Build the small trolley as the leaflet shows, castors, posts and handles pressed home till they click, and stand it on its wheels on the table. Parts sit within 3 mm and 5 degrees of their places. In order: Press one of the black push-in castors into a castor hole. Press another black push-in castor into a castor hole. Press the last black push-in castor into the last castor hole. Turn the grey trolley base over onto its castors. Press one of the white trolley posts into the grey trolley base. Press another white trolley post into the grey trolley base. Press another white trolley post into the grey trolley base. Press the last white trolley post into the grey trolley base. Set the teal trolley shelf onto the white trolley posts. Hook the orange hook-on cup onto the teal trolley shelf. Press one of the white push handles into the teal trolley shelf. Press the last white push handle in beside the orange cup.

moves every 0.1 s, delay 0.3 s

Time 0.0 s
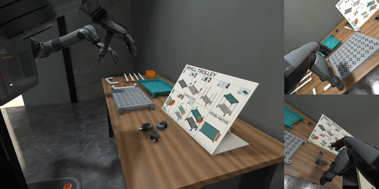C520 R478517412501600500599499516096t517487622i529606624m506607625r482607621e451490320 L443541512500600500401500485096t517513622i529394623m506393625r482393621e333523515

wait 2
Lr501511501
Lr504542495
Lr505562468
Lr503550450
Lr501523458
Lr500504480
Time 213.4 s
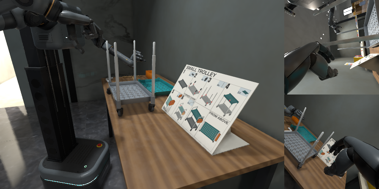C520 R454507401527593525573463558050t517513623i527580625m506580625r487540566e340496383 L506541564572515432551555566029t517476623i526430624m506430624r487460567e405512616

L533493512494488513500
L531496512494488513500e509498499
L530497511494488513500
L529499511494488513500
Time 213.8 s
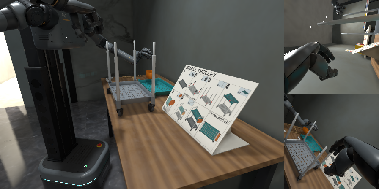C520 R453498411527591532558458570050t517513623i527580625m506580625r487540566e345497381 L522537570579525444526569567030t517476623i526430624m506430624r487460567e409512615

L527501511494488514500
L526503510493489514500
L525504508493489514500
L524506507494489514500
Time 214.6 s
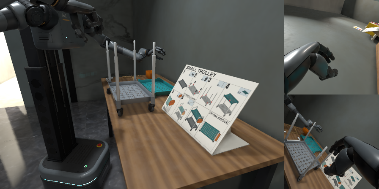C520 R453498411527591532558458569050t517513623i527580625m506580625r487540566e346497381 L546538580579548463474582551030t517476623i526430624m506430624r487460567e418512613

L517513503494490514500
L515514502494489515500
L513514501494489515500
L512515499494490514500
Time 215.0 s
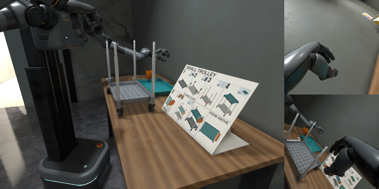C520 R453498411527591532558458569050t517513623i527580625m506580625r487540566e346497381 L553542582574559467453579538030t517476623i526430624m506430624r487460567e422513611

L510517498494490515500
L509517497494490515500
L508518496495490515500
L506518495496490515500
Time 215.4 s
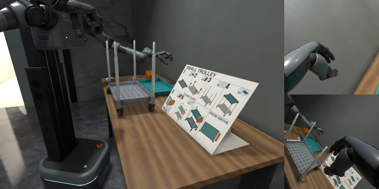C520 R453498411527591532558458569050t517513623i527580625m506580625r487540566e346497381 L560550582562573472430568520030t517476623i526430624m506430624r487460567e426513608

L504518493496490515500
L502518492496490515500
L501519492497490516500
L499519490498490516500
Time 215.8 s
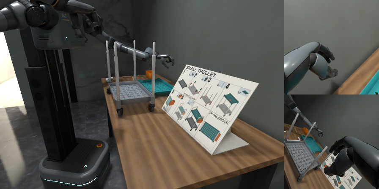C520 R453498411527591532558458569050t517513623i527580625m506580625r487540566e345497381 L562558580548584474414551504030t517476623i526430624m506430624r487460567e430513606

L497519489498490515500
L496519488498490516500
L496519487498490516500
L496518487499491516500
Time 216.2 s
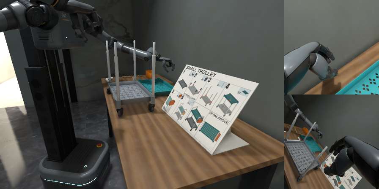C520 R453498411527591532558458569050t517513623i527580625m506580625r487540566e346497381 L562567576531592475405529488030t517476623i526430624m506430624r487460567e435514602

L495518488499491515500
L497511493499494509500
hold
hold
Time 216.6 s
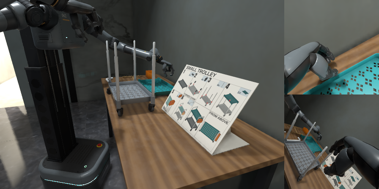C520 R453498411527591532558458569050t517513623i527580625m506580625r487540566e346497381 L559575571512596475404505474030t517476623i526430624m506430624r487460567e440516596

hold
hold
L499518497
L498535495t500501500
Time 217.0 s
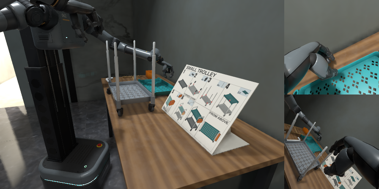C520 R453498411527591532558458569050t517513623i527580625m506580625r487540566e345497381 L558577570508596475405500470030t517476623i526430624m506430624r487460567e442516593

L498535496t500497500i500501500m500501500r500500499
L499523499500499500500t500499500r500500499
L499517500t500495500i500502500m500502500
L499514500t501487497i499507499m500507498r500500498
